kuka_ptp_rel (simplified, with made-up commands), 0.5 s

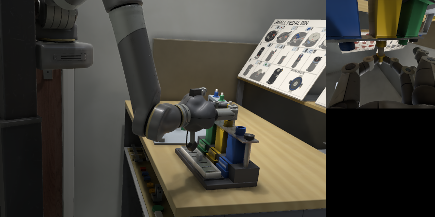R joints 97 68 8 94 52 102 78, 331 -537 1008, 100 0 0, 0 100 0, 9, tips 0 -17 175, 30 95 176, 0 15 177, -30 102 174. Torso joints 867. Base. Camera -450 -1146 1234, 64 73 -24, 76 -65 6

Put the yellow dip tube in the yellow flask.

PTP_REL {A1 -0.20, A2 2.51, A3 -0.18, A4 -1.83, A5 -0.11, A6 0.04, A7 -0.70}
GRIP(0.0)
